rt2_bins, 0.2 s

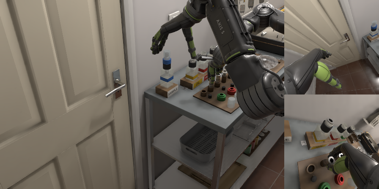R 496 -161 73, -1 0 -100, 48 -88 0, 16, tips 15 30 125, 24 61 126, 6 61 126, -10 40 66, -21 39 60. L 462 339 442, 0 0 -100, -100 0 0, 96, tips 15 12 123, 21 -106 124, 4 -106 125, -13 -107 122, -28 -104 102. Base. Camera 104 1101 831, 45 -71 -54, -85 -52 -4

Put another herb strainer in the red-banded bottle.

0 128 128 134 128 128 128 255 128 132 127 127 127 127 128 126 126 128 128 126 129 128 126 128 128 128 128 128 128 0 128 128 128 128 128 128 128 128 128 128 128 128 128 128 128 128 128 128
